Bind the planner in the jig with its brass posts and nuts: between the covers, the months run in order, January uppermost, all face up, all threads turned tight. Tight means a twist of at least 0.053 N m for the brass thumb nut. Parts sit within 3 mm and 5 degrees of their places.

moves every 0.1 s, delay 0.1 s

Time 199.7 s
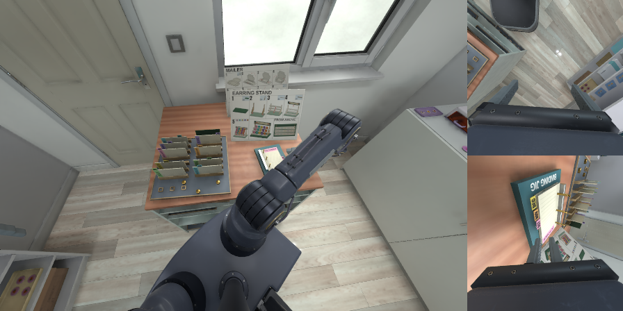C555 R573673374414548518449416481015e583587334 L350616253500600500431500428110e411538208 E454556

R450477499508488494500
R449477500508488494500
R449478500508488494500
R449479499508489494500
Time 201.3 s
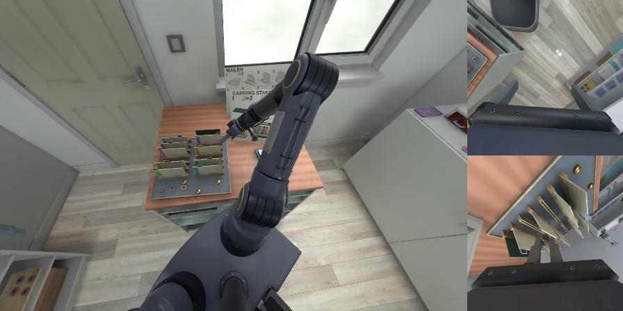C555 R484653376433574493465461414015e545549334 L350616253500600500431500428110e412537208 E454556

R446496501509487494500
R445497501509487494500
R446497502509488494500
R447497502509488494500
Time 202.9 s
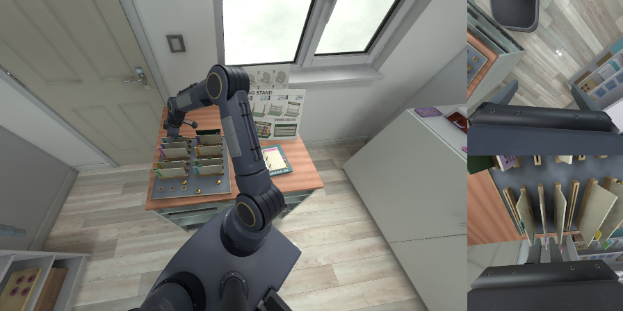C555 R420656378458591496509500400015e498558344 L351616252500600500431500428110e412537208 E454556

hold
hold
hold
R502499500
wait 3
R501505499
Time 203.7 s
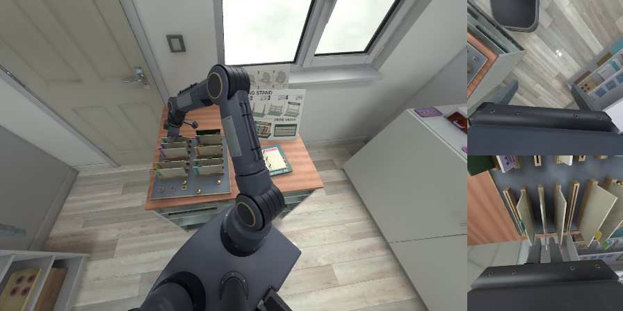C555 R421656378458591496509500400015e499558344 L350616252500600500431500428110e412537208 E454556

R501513500
R501523500
R501529499
R500526499
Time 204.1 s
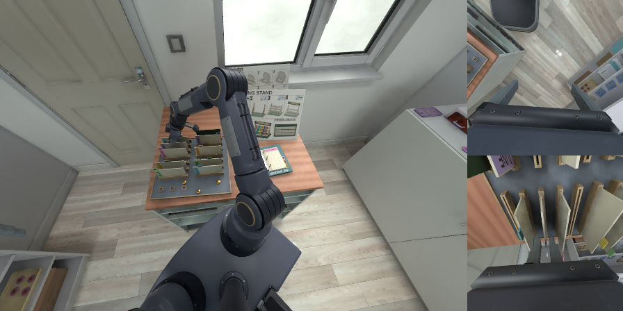C555 R421661379458591496509500400015e498561346 L350616252500600500431500428110e412537208 E454556

R501518499
R501508499
R501502499
hold
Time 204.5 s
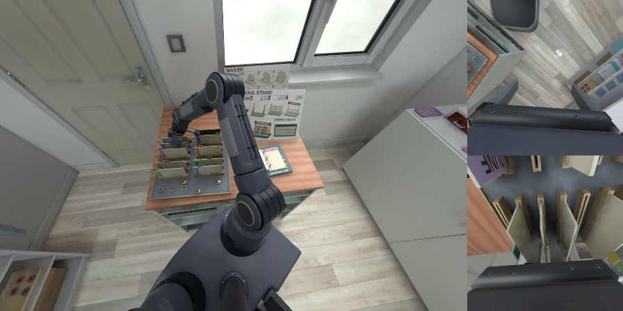C555 R421670378458591496509500400015e496566348 L351616252500600500431500428110e412537208 E454556

hold
R501499500501500500484
hold
R501499499500500500500
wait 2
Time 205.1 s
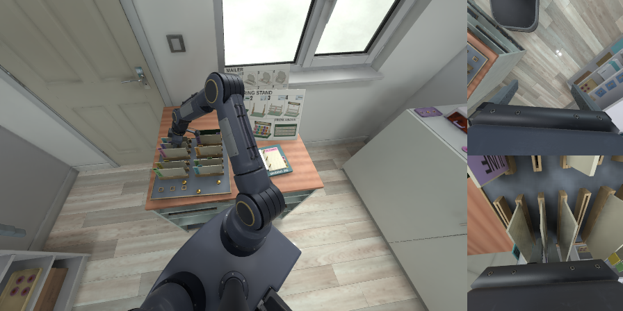C555 R421670378458591497509500400002e496565348 L351616252500600500431500428110e412537208 E454556

hold
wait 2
R501493500
R501485500
R501472499
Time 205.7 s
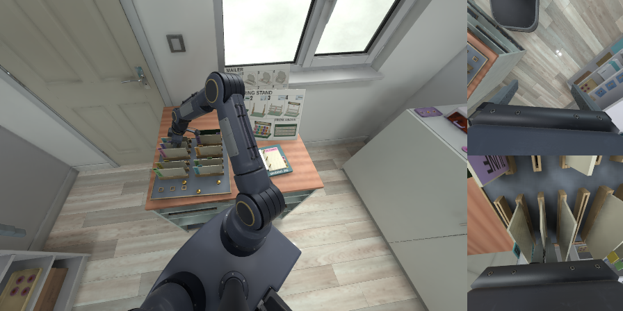C555 R421669378458591496509500400002e496565348 L351616252500600500431500428110e412537208 E454556

R502463499
R507458501498501501500e512480488
R515461503496503503500e519482491
R526472506493507505500
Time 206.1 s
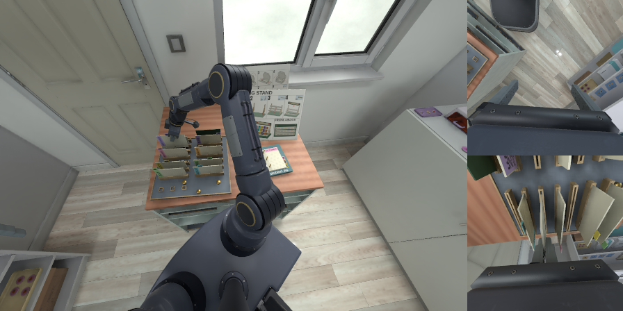C555 R422655379458590496508499400002e500558344 L351616252500600500431500428110e412537208 E454556

R537481509490509507500
R543489511488510508500
R546492512488511509500
R547493511487512509500
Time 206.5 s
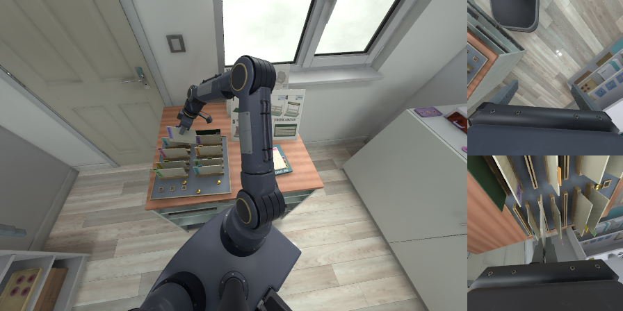C555 R436647382449585490497487401002e514554343 L350616252500600500431500428110e412537208 E454556

R546492511487511509500
R546492511488511509500
R547492512488511509500
R547492511488511509500
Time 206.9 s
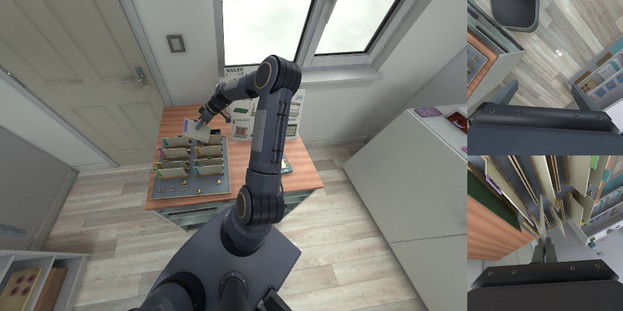C555 R455644388436575485483467407002e530554344 L350616252500600500431500428110e412537208 E454556

R546493511487512509500
R546495508487512509500
R546498505488511509500
R546500501488511509500
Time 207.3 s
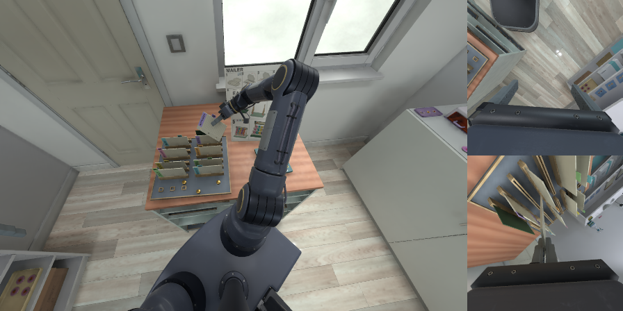C555 R477641393423562485473446420002e541556343 L350616252500600500431500428110e412537208 E454556

R547503498488511509500
R547506494488511509500
R547509490488511508500
R547511485488510508500
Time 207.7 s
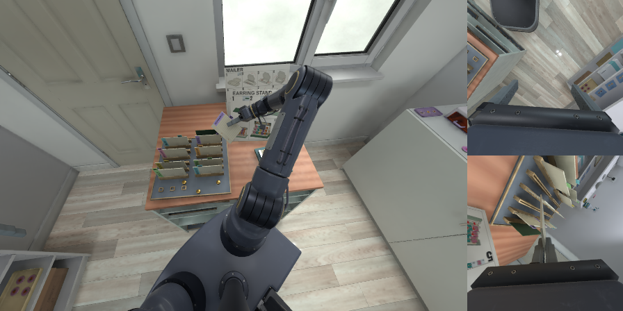C555 R497643392413548488469429436002e550560342 L350616253500600500431500428110e412537208 E454556

R546513482489510508500
R546514481489510508500
R546515481489510509500
R548516481488511509500
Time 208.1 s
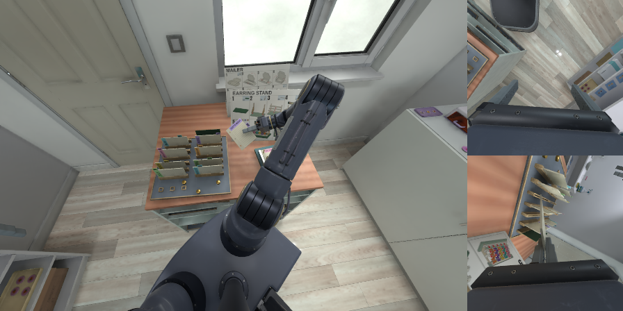C555 R517649385407536495470417454002e560565341 L350616253500600500431500428110e412537208 E454556

R546515481488511508500
R546516480488510508500
R546516481489510508500
R547516482489510508500
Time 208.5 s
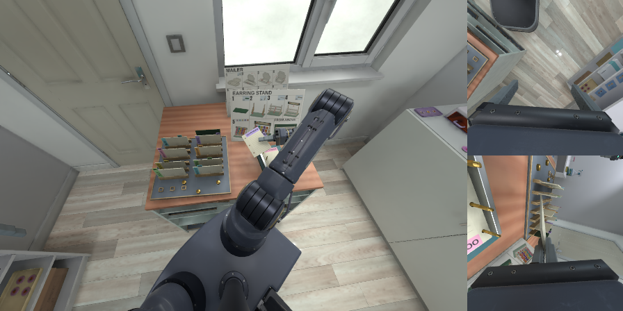C555 R536656377403524505475407474002e571574339 L350616253500600500431500428110e411537208 E454556

R547515481489510508500
R543516482490510508500
R535515486492508506500
R523515490494505504500
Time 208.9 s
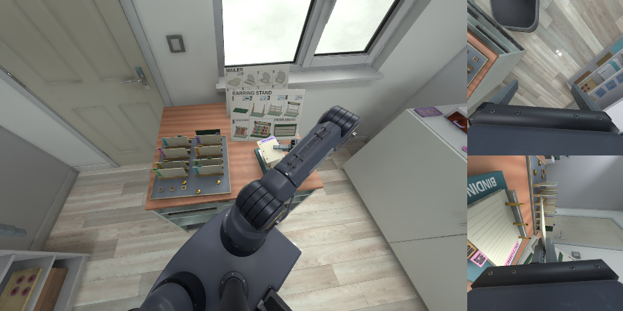C555 R553662371402516515483402490002e581585336 L350616253500600500431500428110e411538208 E454556

R511514495497503502500
R504511498
R501507499
R499503499
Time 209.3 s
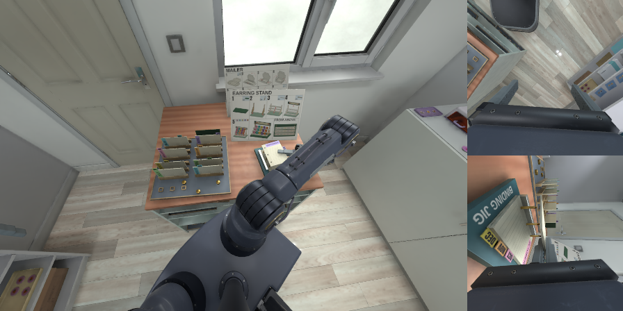C555 R560668369403513519486401496002e585593334 L350616253500600500431500428110e411538208 E454556

hold
hold
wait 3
R499499498
hold
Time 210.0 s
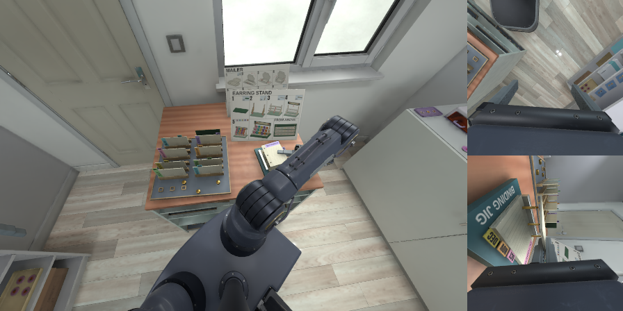C555 R560669369403513519486401496002e585594334 L350616253500600500431500428110e411538208 E454556

hold
hold
R501502499
R501504499
R500506499
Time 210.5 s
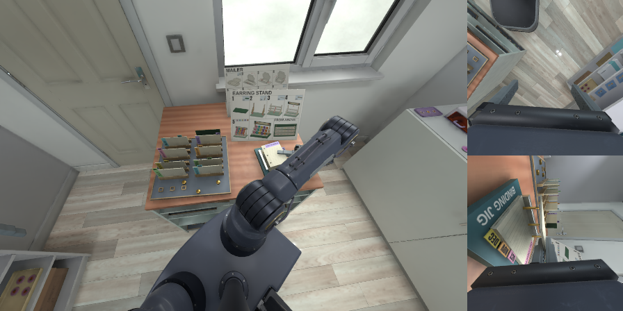C555 R560669369403513519486401496002e585594334 L350616253500600500431500428110e411538208 E454556

R499508499500500499500
R499511499501500495500
R500512499502500492500
R500510499502500491500
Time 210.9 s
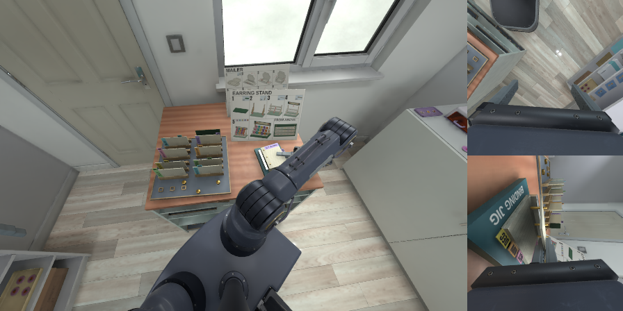C555 R559674369403517519482402495002e585596335 L350616253500600500431500428110e411538208 E454556

R499507498502500492500
R499503498
hold
hold
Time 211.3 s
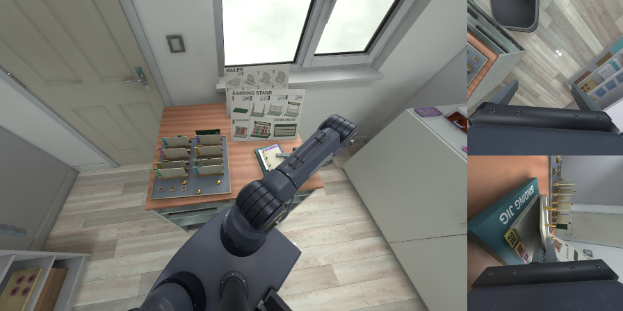C555 R559676368405525520473404493002e584593335 L350616253500600500431500428110e411538208 E454556

hold
R500499499500500500513
hold
hold
hold
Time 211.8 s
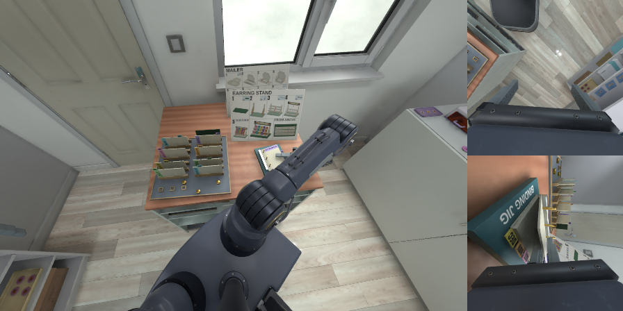C555 R559676368405525519473404494014e584593335 L350616253500600500431500428110e411538208 E454556

hold
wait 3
R503499500501500499500
R509499502501500497500
R519499504502500494500
